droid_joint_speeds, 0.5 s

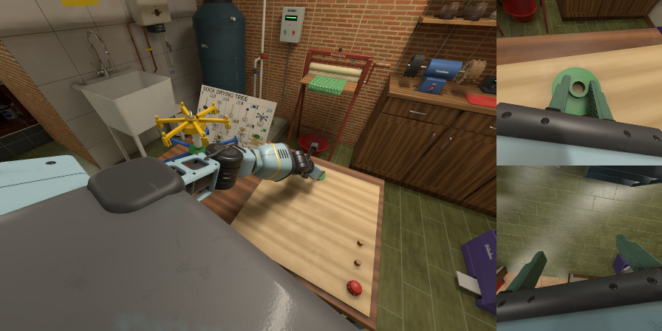R joints 113 74 -72 112 -76 114 -79, 367 -403 1197, 1 1 -100, 86 51 1, 110. L joints 79 16 -92 40 -123 19 31, 741 171 850, 74 -22 -64, -27 -96 1, 29. Torso joints 496. Base. Head 39 44. Camera 106 52 1425, 56 46 -69, 63 -78 0

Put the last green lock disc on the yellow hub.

[0.00, 0.00, 0.00, 0.00, 0.00, 0.00, 0.00, 0.00, 0.25, 0.30, 0.03, 0.65, -0.26, 0.43, 0.42, 1.00, -0.001, 0.000, 0.000, 0.000, 0.00, 0.00]
